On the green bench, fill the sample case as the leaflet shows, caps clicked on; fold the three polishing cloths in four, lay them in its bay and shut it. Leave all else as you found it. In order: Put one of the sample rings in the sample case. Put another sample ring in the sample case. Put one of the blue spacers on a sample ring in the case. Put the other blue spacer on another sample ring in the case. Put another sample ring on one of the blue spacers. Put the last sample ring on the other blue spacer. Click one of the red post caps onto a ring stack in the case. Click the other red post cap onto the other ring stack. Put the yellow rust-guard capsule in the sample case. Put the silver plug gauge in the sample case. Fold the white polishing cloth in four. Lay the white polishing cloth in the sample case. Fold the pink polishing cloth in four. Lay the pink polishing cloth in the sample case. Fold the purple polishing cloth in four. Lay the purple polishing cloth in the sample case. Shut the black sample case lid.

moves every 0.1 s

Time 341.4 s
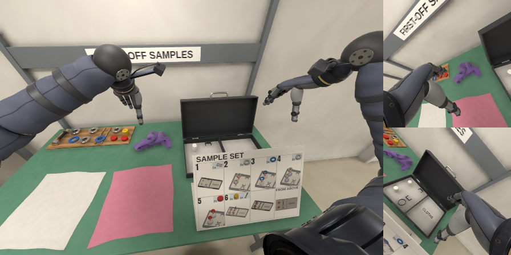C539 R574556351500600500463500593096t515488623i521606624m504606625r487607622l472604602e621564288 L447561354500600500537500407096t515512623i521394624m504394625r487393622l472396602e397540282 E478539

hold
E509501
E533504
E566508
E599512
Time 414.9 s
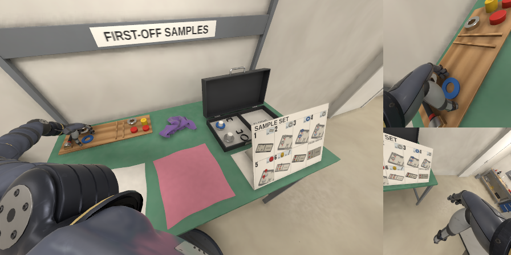C545 R640553241500600500552500585096t515488623i521606624m504606625r487607622l472604602e617563168 L343641373500600501483501402074t514499624i524411625m506410625r490460566l479461560e372567285 E532546

Li500505500m500505500
Li500505500m500505500
Lt501494500i500505500
Lt500493500i500505500m500505500
Li500505500m500505500
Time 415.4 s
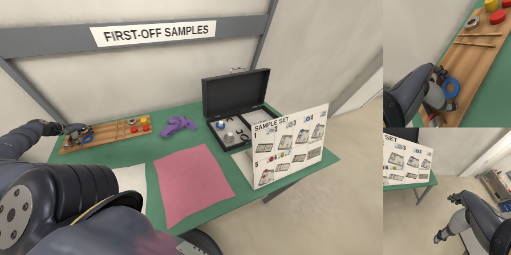C545 R640553241500600500552500585096t515488623i521606624m504606625r487607622l472604602e617563168 L342641373500600502483502402067t515499624i524418625m506415625r490460566l479461560e372567285 E532546

Lt500492501i500505500
Lt500492501i500505500m500505500
Li500505500m500505500
Lt501493500i500505500m500505500
Li500505500m500505500
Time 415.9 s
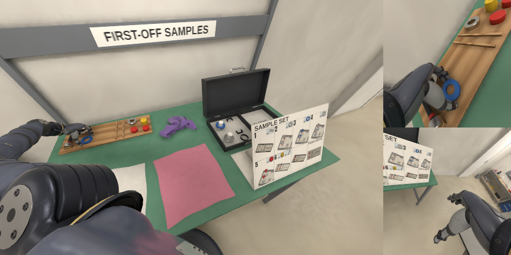C545 R640553241500600500552500585096t515488623i521606624m504606625r487607622l472604602e617563168 L342641373500600501483501401059t514498624i524424625m506422625r490460566l479461560e372567285 E532546

Li500505500m500505500
Lt501492500i500506500m500505500
Lm500505500
Lt500497501i499506500m501500500
Lt500493500i499503499m500502499
Lt501487500i499505498m500504498r500500498l500500498
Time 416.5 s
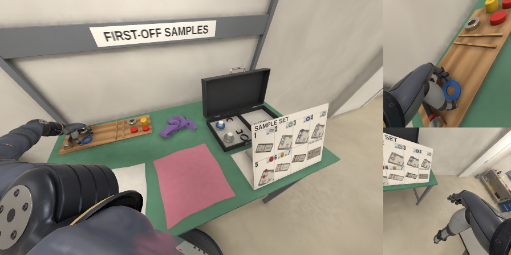C545 R640553241500600500552500585096t515488623i521606624m504606625r487607622l472604602e617563167 L343641373500600502483502402054t514496624i524427626m506427625r490460566l479461560e372567285 E532546

Lt501480499i499507498m500507498r500500497
Lt502481500l501500497
Lt501488501i500504500m500503500r500500497
Lt501490501i500503500r500500497l501500498
Lt501490500l500499498
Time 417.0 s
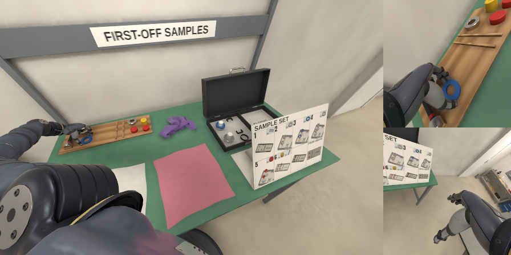C545 R640553241500600500552500585096t515488623i521606624m504606625r487607622l472604602e617563168 L342641373500600502483501401053t514495624i524427626m506427625r490460561l479461555e372567285 E532546

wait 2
L499505499
L499504499
L499503500
L499502500
hold
L500501500
hold
L500500500
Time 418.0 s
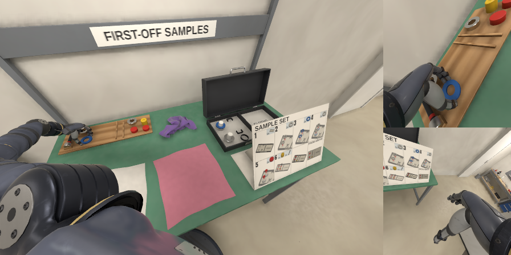C545 R640553241500600500552500585096t515488623i521606624m504606625r487607622l472604602e618563167 L343641373500600502483502402053t515494624i524427626m506427625r490460561l479460555e372567284 E532546

hold
L500500500
L500499500
L500498499
L500497499t500491500i499506499m500506499r500499500
L499497500t500492500
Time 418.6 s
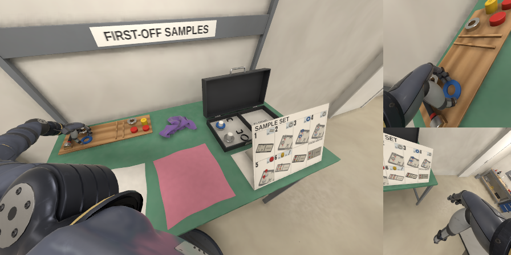C545 R640553241500600500552500585096t515488623i521606624m504606625r487607622l472604602e617563167 L343640372500600502483502402043t515488624i524431625m506428625r490460561l479460555e372566283 E532546

L500495501t500493500i499504500r499499499
L500492501t500492499m500505498l500500499
L500491500t500491499i500503499r500499498l500499498
L500491500t500492499r500499498
L500495499r500499498l500499498
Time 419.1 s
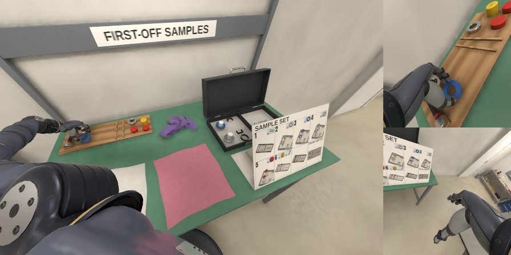C545 R640553241500600500552500585096t515488623i521606624m504606625r487607622l472604602e618563167 L343636373500600502483502402041t515487624i524433625m506429625r490458559l479459553e371564282 E532546

Lr500499498l500499498
L500500500r500499498
hold
hold
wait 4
L505493499
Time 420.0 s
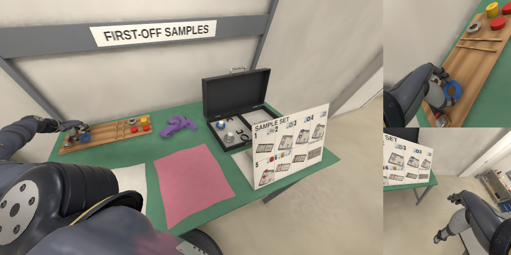C545 R640553241500600500552500585096t515488623i521606624m504606625r487607622l472604602e618563167 L343636372500600502483502402041t515487624i524433625m506429625r490457556l478458551e371564282 E532546

L511487498500501500500
L519484496500502500500
L526485496500503500500
L533488496500504500500
L539491495500505499500t501490499
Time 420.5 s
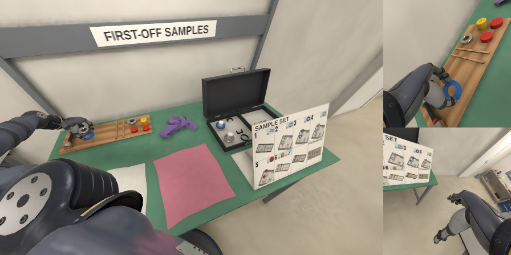C545 R640553241500600500552500585096t515488623i521606624m504606625r487607622l472604602e618563167 L354628371500600502479502402041t515487624i524433625m506429625r490457556l478458551e369558275 E532546

L541493495500505499500i499504499m500506498
L541494495500505500500t501488499
L541495496500504500500t501487499i499505499m500507498
L542496496500504499500
L542496497500504499500
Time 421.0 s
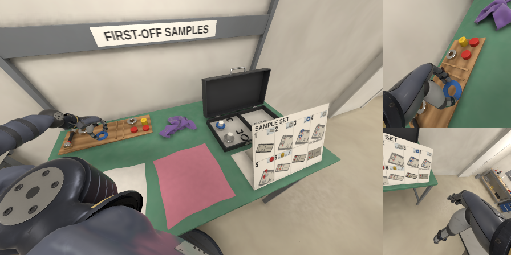C545 R640553241500600500552500585096t515488623i521606624m504606625r487607622l472604602e618563167 L377625368500600502470502404041t515487625i524433625m506429625r490457556l478458551e368552270 E532546

L542497497500505500500
L542498497500505500500
L542498498500505499500
L542498499500505499500
L542498499500506500500e501497511
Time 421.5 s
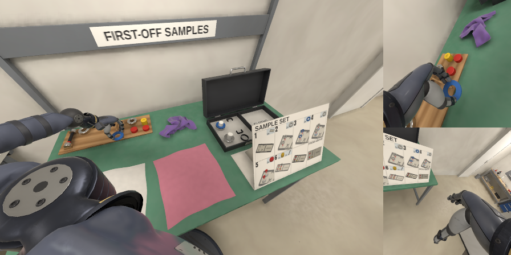C545 R640553241500600500552500585096t515488623i521606624m504606625r487607622l472604602e618563167 L399624367501600503462503408041t515487625i524433625m506429625r490457556l478458551e368546274 E532546

L542498499500507500500e502500514
L542498500500507500500e502501515
L542499500499507500500e503502519
L542498501500506499500
L542498501500507499500
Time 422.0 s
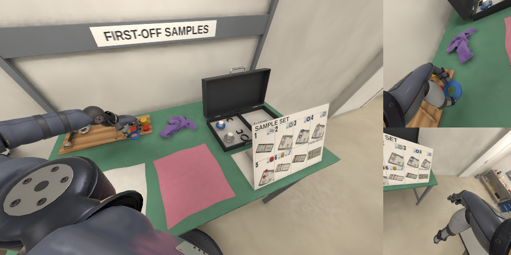C545 R640553241500600500552500585096t515488623i521606624m504606625r487607622l472604602e618563167 L422623367501600502451502413041t515487625i524433625m506429625r490457556l478458551e370547283 E532546

L542499501500507500500
L542499502500507500500
L542499502500507500500
L541498502500507500500
L542498502500507500500
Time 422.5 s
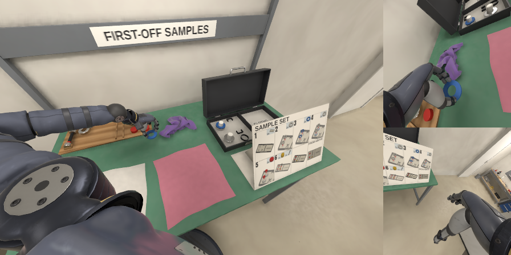C545 R640553241500600500552500585096t515488623i521606624m504606625r487607622l472604602e618563167 L445622368501600502440502420041t515487625i524433625m506429625r490457556l478458551e374548297 E532546

L542499502500506500500
L542499502500506500500
L542499502500507500500
L542499502500507499500
L541499503501507500500
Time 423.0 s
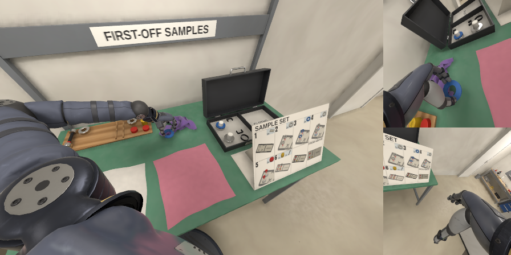C545 R640553241500600500552500585096t515488623i521606624m504606625r487607622l472604602e618563167 L468622369501600501430502428041t515487625i524433625m506429625r490457556l478458551e384550314 E532546

L541499503501507500500
L542499502500507500500e526500530
L542499502500507500500e529497529
L542499503500506499500e531499527
L542500502500506499500
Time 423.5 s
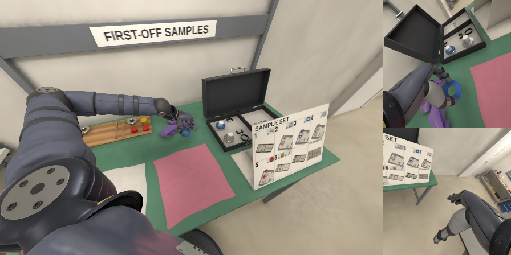C545 R640553241500600500552500585096t515488623i521606624m504606625r487607622l472604602e617563167 L491622371502600501422502438041t515487625i524433625m506429625r490457556l478458551e398550329 E532546

L541500501500507500500
L541499502500507500500
L542500502501506500500
L542501502501505500500
L542502502500505500500
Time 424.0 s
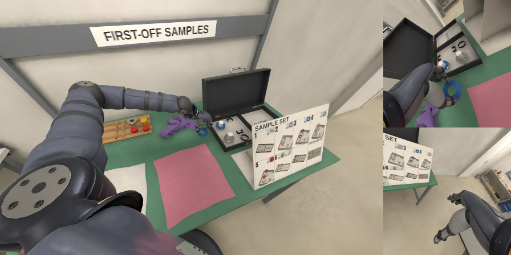C545 R640553241500600500552500585096t515488623i521606624m504606625r487607622l472604602e618563167 L514622372501600502415502448041t515487625i524433625m506429625r490457556l478458551e417551341 E532546

L541503502500505499500
L541504502500505499500e539501512
L541504502500505500500
L542503502501505500500
L541505502501505499500
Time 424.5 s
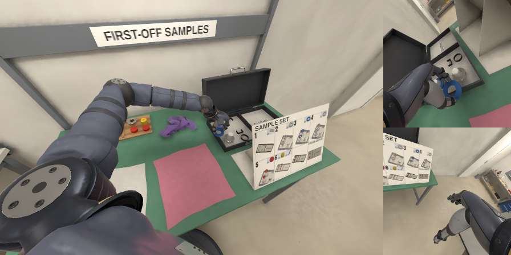C545 R640553241500600500552500585096t515488623i521606624m504606625r487607622l472604602e618563167 L536624373501600501410502456041t515487625i524433625m506429625r490457556l478458551e438553347 E532546

L536505502500505499500
L529504502500504500500
L522502501
L516501500501502500500
L508501500
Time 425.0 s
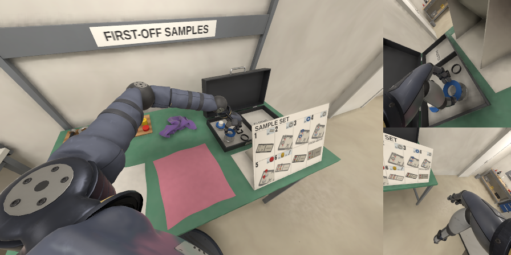C545 R640553241500600500552500585096t515488623i521606624m504606625r487607622l472604602e617563167 L551626373502600501407502462041t515487625i524432625m506429625r490457556l478458551e453556347 E532546

L502500501
hold
hold
L500500500
L500501500
L500502500
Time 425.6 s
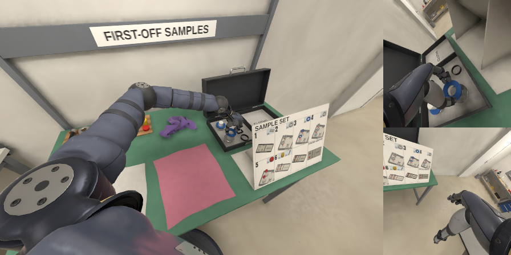C545 R640553241500600500552500585096t515488623i521606624m504606625r487607622l472604602e618563167 L552626374502600502407502463041t515487625i524433625m506429625r490457556l478458551e454556347 E532546

L500504500
L501505500
L501505500
L500505500
L499506500
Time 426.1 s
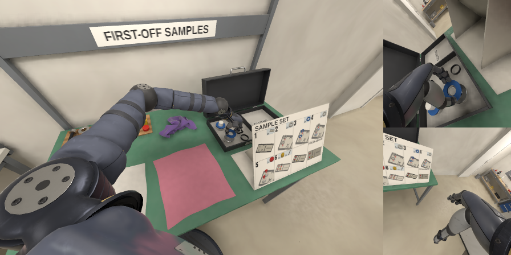C545 R640553241500600500552500585096t515488623i521606624m504606625r487607622l472604602e618563167 L552628374502600502407502463041t515487625i524433625m506429625r490457556l478458551e454557347 E532546

L499507500e502500500
L500508500
L501505501
L500505500
L500505500
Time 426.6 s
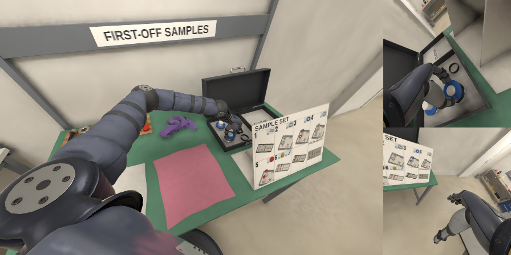C545 R640553241500600500552500585096t515488623i521606624m504606625r487607622l472604602e618563167 L552632374502600501407502463041t515487625i524433625m506430625r490457556l478458551e455558347 E532546

L500506500
L500506500
L500506500
L500506500
L500505500
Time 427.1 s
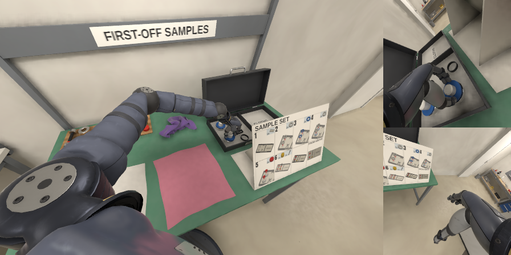C545 R640553241500600500552500585096t515488623i521606624m504606625r487607622l472604602e618563167 L552635374502600501407502463041t515487625i524433625m506430625r490457556l478458551e456560347 E532546

L500505500
L500504500
L500504500
hold
hold
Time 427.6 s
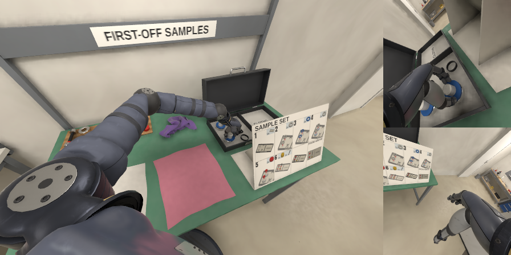C545 R640553241500600500552500585096t515488623i521606624m504606625r487607622l472604602e618563167 L553636374501600502407502463041t515487625i524433625m506430625r490457556l478458551e456561347 E532546

L500500501
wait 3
L500501500
hold
Lt500489499i500502500m500504499
Lt500498500i500491501m500493500r500501502l501501503
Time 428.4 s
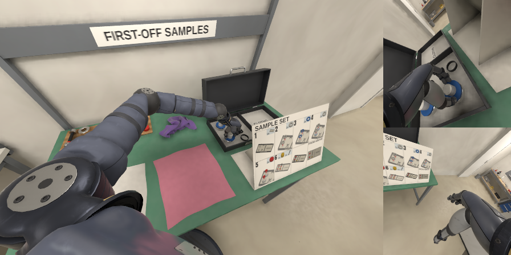C545 R640553241500600500552500585096t515488623i521606624m504606625r487607622l472604602e618563167 L552636374502600501407502463041t515487625i524433625m506430625r490457556l478458551e456561347 E532546

Lt500508500i501480501m500484501r500502506l501503505
Lt500512500i500476500m500483501r500502508l500502504
Lt500514500m500484500
Lt500512499m500491499r500500504l500500502
Lt500509499
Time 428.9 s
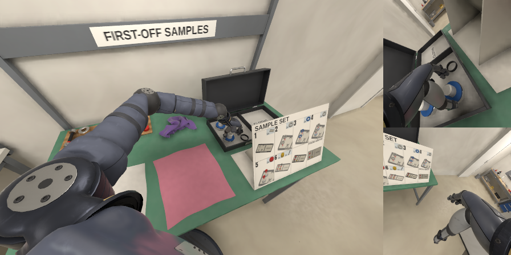C545 R640553241500600500552500585096t515488623i521606624m504606625r487607622l472604602e617563167 L552636374501600501407502463075t515499625i524409625m507410626r490460565l478460556e456561346 E532546

Lt500503499i500499500
Lt500498500l500500502
Lt500496500
hold
Ll501500501
hold
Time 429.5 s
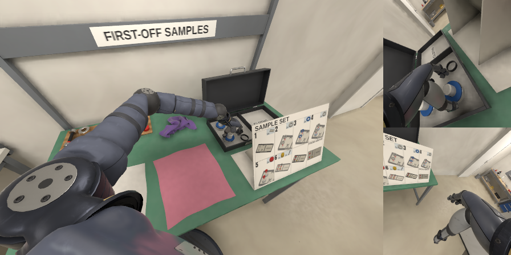C545 R640553241500600500552500585096t515488623i521606624m504606625r487607622l472604602e617563167 L552636374502600502407502463076t515499624i524408625m507408625r490459566l478461559e456561346 E532546

L499494500
L500485500
L498477500500498500500
L494472500499495500500
L482473503499493500500
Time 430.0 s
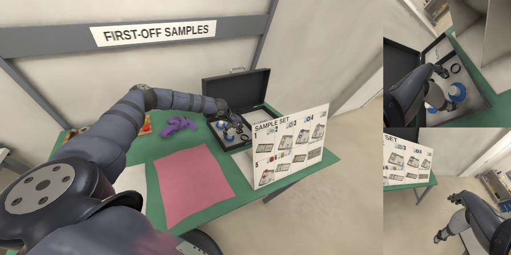C545 R640553241500600500552500585096t515488623i521606624m504606625r487607622l472604602e617563167 L551627374502600501409502459076t515499624i524408625m507408625r490459566l479461559e453556347 E532546

L466481504499490500500
L454488506499489500500e458488498
L450492506499490501500e455489495
L449494506499492501500e458493493
L450496505499492501500e457496490
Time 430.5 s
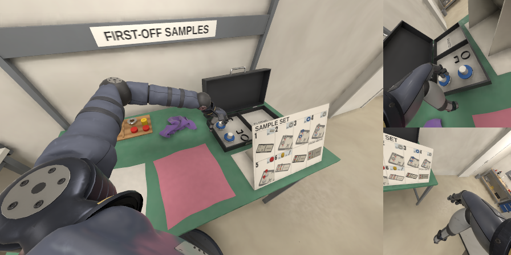C545 R640553241500600500552500585096t515488623i521606624m504606625r487607622l472604602e618563167 L531621376501600501417502445076t515499624i524408625m507408625r490459566l479461559e432551345 E532546

L450496505500492501500e457496487
L450498505500492501500e459497485
L450499505499491500500e461498483
L449500504499490500500e462497481
L449500504499489501500e464498479
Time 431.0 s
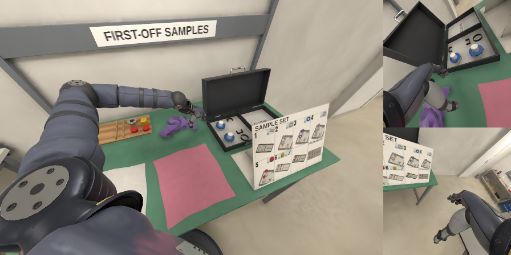C545 R640553241500600500552500585096t515488623i521606624m504606625r487607622l472604602e618563167 L501619379501600500428501431076t515499624i524408625m507408625r490459566l479461559e409549337 E532546

L450499504500488500500
L450500503500487500500
L450500503500487501500
L450500503500488501500
L449501503499488500500
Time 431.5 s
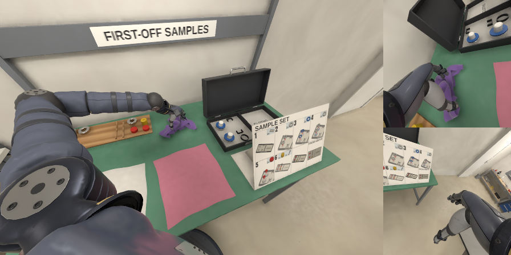C545 R640553241500600500552500585096t515488623i521606624m504606625r487607622l472604602e618563167 L473619381501600501446501416076t515499624i524408625m507408625r490459566l479461559e391549323 E532546

L449501503499487500500
L450500503500487500500
L450500502500488500500
L450501502500488501500
L449501502500487501500
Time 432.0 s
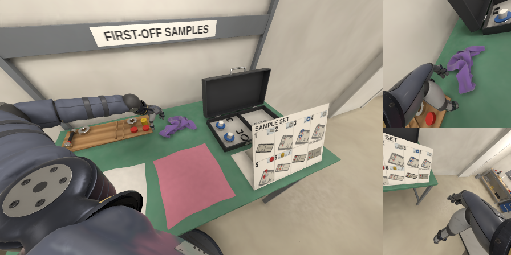C545 R640553241500600500552500585096t515488623i521606624m504606625r487607622l472604602e618563167 L446619383501600500467500405076t515499624i524408625m507408625r490459566l479461559e380549308 E532546

L449501502500487500500
Re500501500 L449501502500488500500e487502474
L450501502500488500500
L450501502500487500500
L450501501500487501500
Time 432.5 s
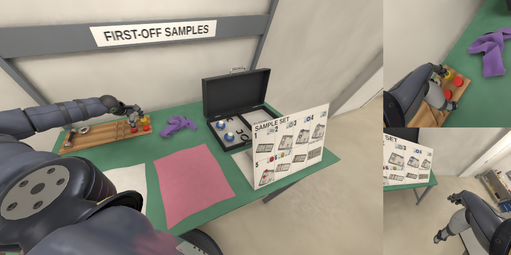C545 R640553241500600500552500585096t515488623i521606624m504606625r487607622l472604602e618563167 L418620384501600500491500400076t515499624i524408625m507408625r490459566l479461559e373549294 E532546

L450501502500487501500
L449501502500487500500
L449501502500488500500e497501487
L449502502500488500500e498502489
L450502502500487500500e499502491
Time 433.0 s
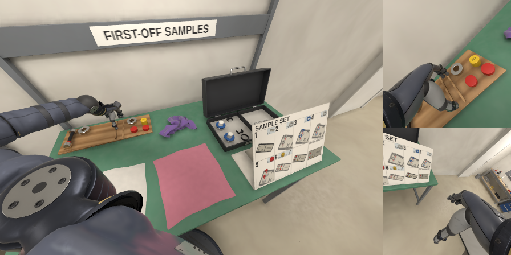C545 R640553241500600500552500585096t515488623i521606624m504606625r487607622l472604602e618562167 L391620385501600500514500401076t515499624i524408625m507408625r490459566l479461559e371548287 E532546

L450501502500487501500
L450501503500487501500
L449502503500487500500
L450503503500488500500
L450504503500490501500
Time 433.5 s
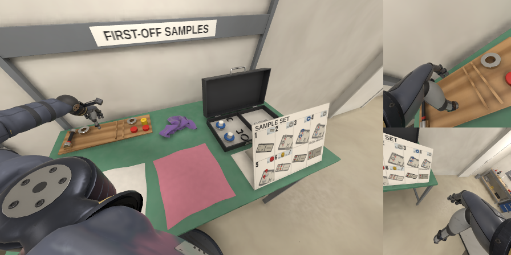C545 R640553241500600500552500585096t515488623i521606624m504606625r487607622l472604602e618562167 L363621386501600500538500407076t515499624i524408625m507408625r490459566l479461559e371548287 E532546

Re500500501 L450507503500492501500e503505509
L450509503501493500500
L452513503501493500500
L453518503500492501500
L464523503500492501500
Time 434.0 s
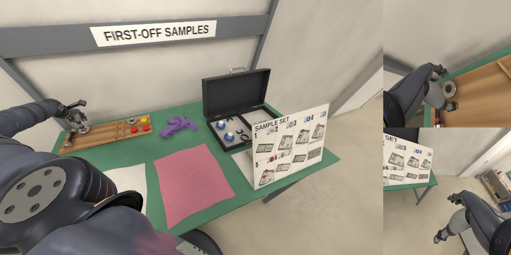C545 R640553241500600500552500585096t515488623i521606624m504606625r487607622l472604602e618563168 L337628388501600500551500414076t515499624i524408625m507408625r490459566l479461559e374551296 E532546

L479528502500493501500
L491528501
L496522501500498501500
L498513501
L500506500
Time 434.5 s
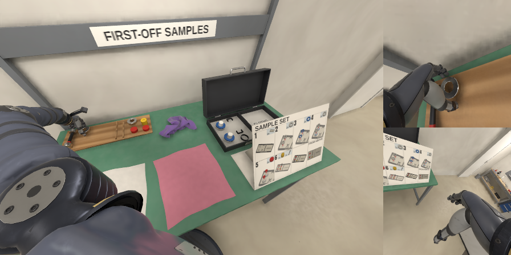C545 R640553241500600500552500585096t515488623i521606624m504606625r487607622l472604602e618563167 L330640388500600500556500417076t515499624i524408625m507408625r490459566l479461559e381552310 E532546

L500502500
hold
hold
hold
Lt500493500i500506500m500505500
hold
